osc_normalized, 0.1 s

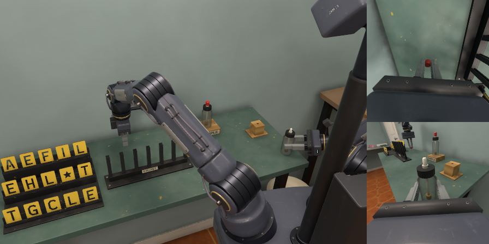R 404 -145 50, 41 89 -21, 91 -42 0, 42. L 516 489 58, 0 0 -100, -100 -6 0, 15. Base. Camera -551 468 894, 80 -16 -58, -19 -98 1

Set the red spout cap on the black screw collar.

[0.000, 0.000, 0.000, 0.000, 0.000, 0.000, 0.32, -0.028, -0.146, 0.033, 0.000, 0.000, 0.000, 1.00, 0.000, 0.000, 0.000]
